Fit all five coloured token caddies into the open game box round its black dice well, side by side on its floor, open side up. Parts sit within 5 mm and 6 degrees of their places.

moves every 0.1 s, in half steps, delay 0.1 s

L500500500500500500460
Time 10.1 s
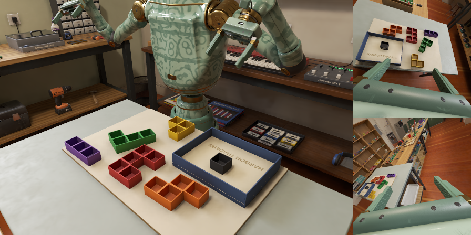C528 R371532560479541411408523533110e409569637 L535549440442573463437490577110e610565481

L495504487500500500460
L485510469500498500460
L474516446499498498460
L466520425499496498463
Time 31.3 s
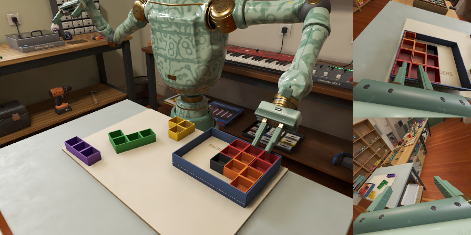C528 R371532560479541411408523533110e409569637 L558593391446561442426500568028e616516474

L413456515487498512500
L399472511486498512500
L398480509486500512500
L396484509487500512500
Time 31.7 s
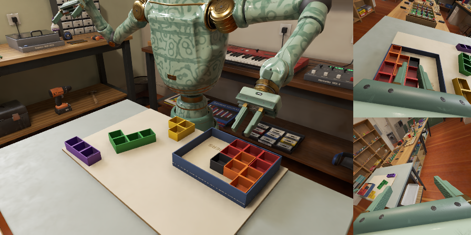C528 R371532560479542412408523533110e409569637 L539584394443551436426500567028e613519470

L395486512489498511500
L397490511493498509500
L397492511494500507500
L399494511
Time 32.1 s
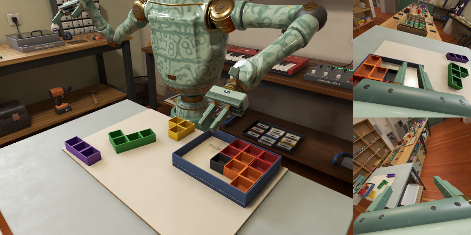C528 R371532560479542412408523533110e409569637 L517582395440543432425500566028e606529460

L399496511498498501500
L397498511502498499500e432550454
L399502512503498497500e424542455
L399502512506498493500
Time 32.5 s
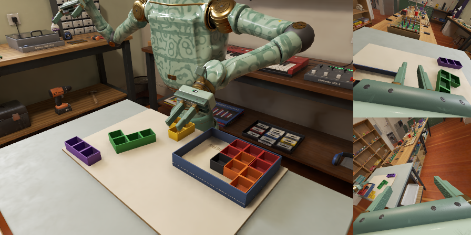C528 R371532560479542412408523533110e409569637 L494582397440543432425500566028e591540450

L399508512510498492500
L400510514511500491500
L402512514513500488500
L402512514516500487500
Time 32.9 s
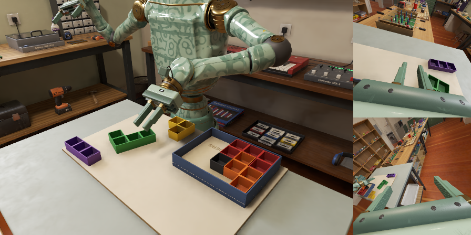C528 R371532560479542412408523533110e409569637 L472584400444552435424500565028e570547443

L401514516517498484500
L403518515519498484500
L405520516521500483500
L413524514519500484500
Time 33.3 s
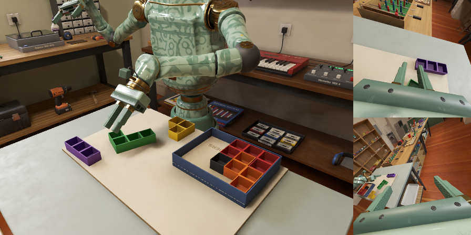C528 R371532560479542412408523533110e409569637 L450588402452566443424500565028e544548441

L425526511516500485500
L448526506511498491500
L470524501507498495500
L488520498
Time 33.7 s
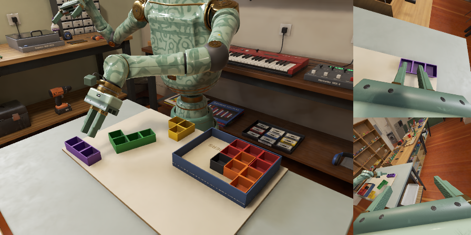C528 R371532560479542412408523533110e409569637 L435593404459576450423500564028e528548445

L497512497
hold
hold
L502500499
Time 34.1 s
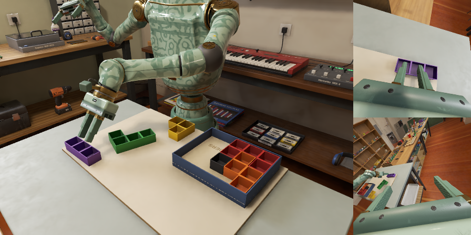C528 R371532560479542412408523533110e409569637 L434596404459577451423500564028e527549445

hold
hold
hold
L499516496
L497534493
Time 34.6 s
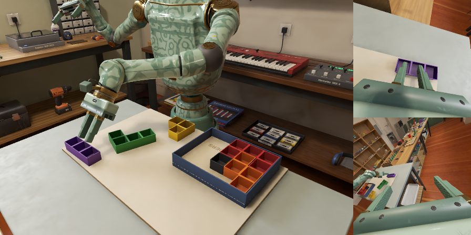C528 R371532560479542411408523533110e409569637 L434596403459577450423500564028e526549446

L495544493
L493540494
L496530495
L497516499
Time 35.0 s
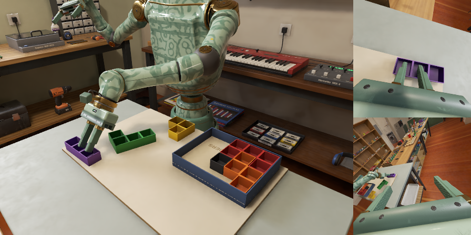C528 R371532560479542412408523533110e409569637 L433605401459577450423500564028e524553448

hold
L500500500
hold
hold
L502498499502500499472
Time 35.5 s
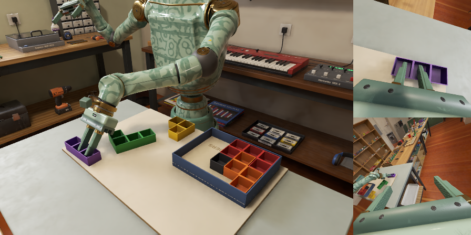C528 R371532560479542411408523533110e409569637 L433607401459577450423501564028e523553448

hold
hold
L501500502
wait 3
L500476500
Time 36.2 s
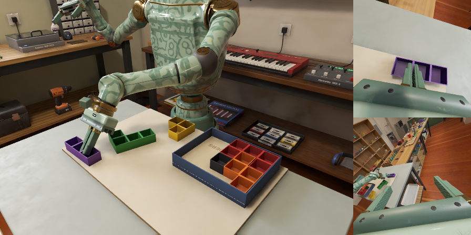C528 R371532560479542411408523533110e409569637 L433607401459577451423500564004e523553448

L502452499
L509428501500498500500
L519420499500492500500
L540432497500480500500
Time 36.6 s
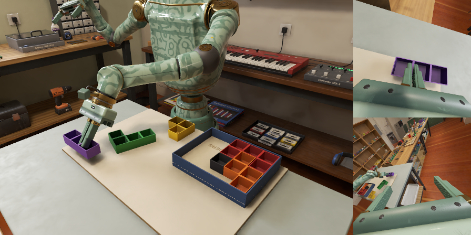C528 R371532560479542411408523533110e409569637 L434596401460577450422500563004e526548445

L561452497500470500500e538474482
L572474497500464500500
L574488496500462500500
L574500496500462500500
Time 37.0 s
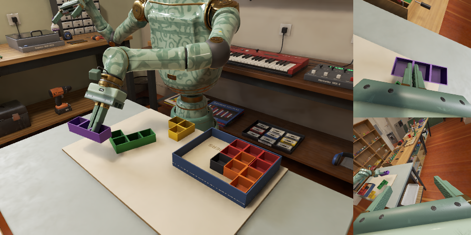C528 R371532560479541411408523532110e409569637 L449587401473577442409500541004e534544442

L572500497500464500500
L575500498502464499500
L575500500501464497500
L575500500499462498500
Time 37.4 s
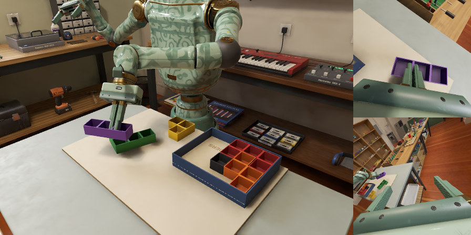C528 R371532560479542411408523532110e409569637 L465587401489577437401500516004e542544441

L575500500500462500500
L575502500500462500500
L574502501502464499500
L574500501502464499500
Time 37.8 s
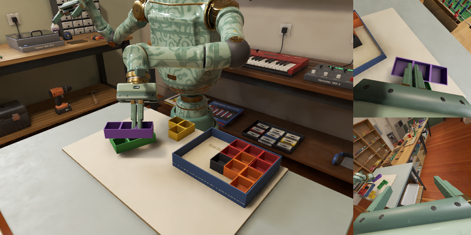C528 R371532560479542411408523532110e409569637 L481587401507577436401499489004e548544440

L574500501500462500500
L575500500499462498500
L574500502501464497500
L574502502502464499500
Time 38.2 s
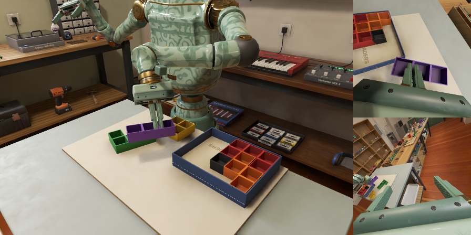C528 R371532560479542411408523533110e409569637 L496587401524577440407499463004e554542440

L574502502500462500500
L574500502500462500500
L572502503499464498500
L566508504499466498500
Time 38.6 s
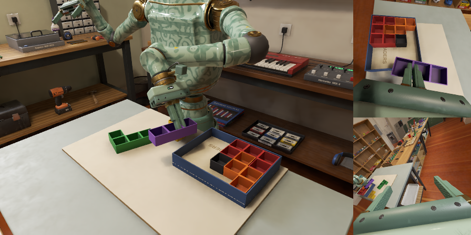C528 R371532560479542411408523532110e409569637 L510587402537577447419499442004e561539440

L558512505502470499500
L542518503502478499500
L527524502500486500500
L513520501
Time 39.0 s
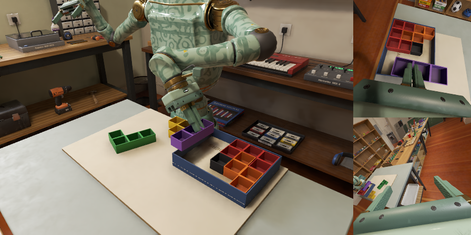C528 R371532560479542411408523533110e409569637 L521591403547577456431500427004e565539440

L504510500
L500504500
hold
hold
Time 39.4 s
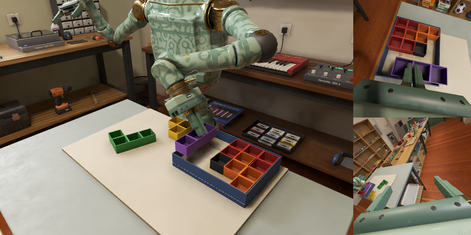C528 R371532560479542411408523533110e409569637 L522593403547576456432499426004e565540441

hold
L501502502
L501506504
L501508504
L501510504
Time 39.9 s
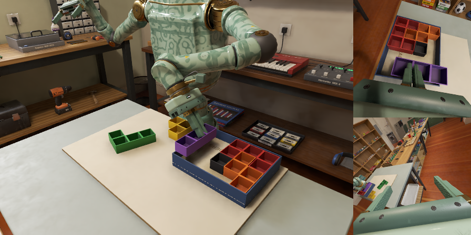C528 R371532560479542412408523533110e409569637 L522594403547577456432499426004e565541441

L501510502
L500508500
L500510500
L501510502
